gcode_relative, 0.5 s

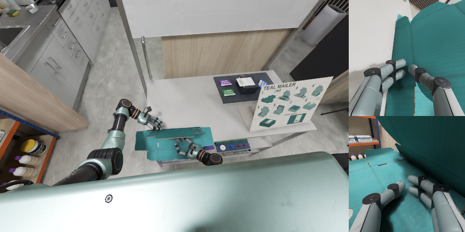R 347 -55 22, 64 70 -32, 76 -62 17, 4, tips 0 -11 146, 12 10 147, -12 10 147. L 440 38 60, -37 -77 -52, -88 10 47, 5, tips 0 12 146, 12 -10 147, -12 -10 147. Base. Head -7 60. Camera 113 -7 755, 49 -6 -87, -12 -99 0

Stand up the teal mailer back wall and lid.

T1 G91 G1 X0.5 Y-0.1 Z-0.2 A0.0 B0.0 C0.0 S10.4
T2 G91 G1 X29.2 Y10.1 Z4.6 A2.2 B-7.9 C-11.3 S4.3
